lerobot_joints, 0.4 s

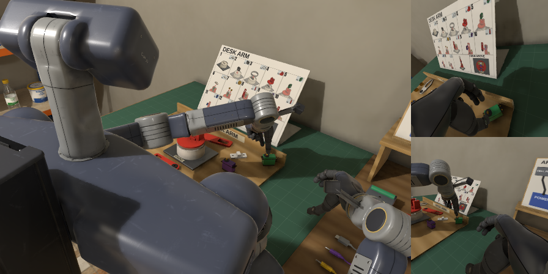R joints 107 52 -57 118 97 -76 7, 382 -330 150, 29 53 -80, 94 -3 33, 68, tips 15 5 124, 24 89 125, 6 88 125, -10 40 66, -22 39 59. L joints -22 83 -62 42 27 -89 90, 624 -145 85, 11 -20 -97, -87 -50 1, 29, tips 15 -25 125, 24 -69 125, 6 -69 126, -10 -40 67, -21 -39 60. Torso joints 461. Base. Camera -221 -310 657, 76 35 -55, 43 -90 3
{"right_j1.pos": 106.7, "right_j2.pos": 51.6, "right_j3.pos": -57.0, "right_j4.pos": 118.4, "right_j5.pos": 96.8, "right_j6.pos": -76.4, "right_j7.pos": 6.6, "right_grip.pos": 71, "right_thumb_x.pos": 15.2, "right_thumb_y.pos": 5.3, "right_thumb_z.pos": 124.0, "right_index_x.pos": 24.2, "right_index_y.pos": 88.5, "right_index_z.pos": 125.5, "right_middle_x.pos": 6.3, "right_middle_y.pos": 88.0, "right_middle_z.pos": 125.2, "right_ring_x.pos": -9.9, "right_ring_y.pos": 40.2, "right_ring_z.pos": 66.0, "right_little_x.pos": -21.6, "right_little_y.pos": 39.3, "right_little_z.pos": 59.2, "left_j1.pos": -22.4, "left_j2.pos": 82.9, "left_j3.pos": -62.0, "left_j4.pos": 41.7, "left_j5.pos": 27.3, "left_j6.pos": -89.1, "left_j7.pos": 89.8, "left_grip.pos": 31, "left_thumb_x.pos": 15.2, "left_thumb_y.pos": -24.6, "left_thumb_z.pos": 124.6, "left_index_x.pos": 23.6, "left_index_y.pos": -69.0, "left_index_z.pos": 125.0, "left_middle_x.pos": 6.5, "left_middle_y.pos": -69.0, "left_middle_z.pos": 125.5, "left_ring_x.pos": -9.7, "left_ring_y.pos": -40.0, "left_ring_z.pos": 66.6, "left_little_x.pos": -21.1, "left_little_y.pos": -38.8, "left_little_z.pos": 59.6, "t1.pos": 461.3, "forward.pos": 0.0, "left.pos": 0.0, "turn_left.pos": 0.0}

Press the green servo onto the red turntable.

{"right_j1.pos": 106.7, "right_j2.pos": 51.6, "right_j3.pos": -57.0, "right_j4.pos": 118.4, "right_j5.pos": 96.8, "right_j6.pos": -76.5, "right_j7.pos": 6.6, "right_grip.pos": 71, "right_thumb_x.pos": 15.4, "right_thumb_y.pos": 5.5, "right_thumb_z.pos": 124.0, "right_index_x.pos": 24.2, "right_index_y.pos": 88.7, "right_index_z.pos": 125.5, "right_middle_x.pos": 6.3, "right_middle_y.pos": 87.9, "right_middle_z.pos": 125.2, "right_ring_x.pos": -9.9, "right_ring_y.pos": 40.3, "right_ring_z.pos": 66.0, "right_little_x.pos": -21.2, "right_little_y.pos": 39.1, "right_little_z.pos": 58.6, "left_j1.pos": -23.2, "left_j2.pos": 80.5, "left_j3.pos": -62.5, "left_j4.pos": 40.4, "left_j5.pos": 25.8, "left_j6.pos": -86.3, "left_j7.pos": 91.2, "left_grip.pos": 30, "left_thumb_x.pos": 15.2, "left_thumb_y.pos": -25.0, "left_thumb_z.pos": 124.1, "left_index_x.pos": 23.6, "left_index_y.pos": -68.2, "left_index_z.pos": 125.0, "left_middle_x.pos": 6.5, "left_middle_y.pos": -69.0, "left_middle_z.pos": 125.6, "left_ring_x.pos": -9.8, "left_ring_y.pos": -39.4, "left_ring_z.pos": 66.0, "left_little_x.pos": -20.8, "left_little_y.pos": -38.8, "left_little_z.pos": 59.6, "t1.pos": 461.3, "forward.pos": 0.1, "left.pos": 0.0, "turn_left.pos": 0.0}
